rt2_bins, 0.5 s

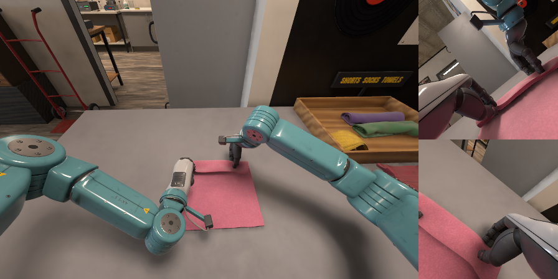R 552 -86 839, -21 9 -97, 98 1 -21, 17, tips 15 30 124, 21 63 125, 4 61 126. L 509 59 850, 67 -9 -74, -74 -1 -67, 0, tips 16 -38 125, 22 -49 125, 6 -50 126. Base. Head 0 43. Camera 185 0 1285, 73 0 -68, 0 -100 0

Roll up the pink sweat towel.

0 126 128 128 128 142 128 255 128 132 129 128 124 128 128 122 128 128 128 128 128 128 128 254 128 128 128 128 128 128 128 128 128 128 128 128 128 128
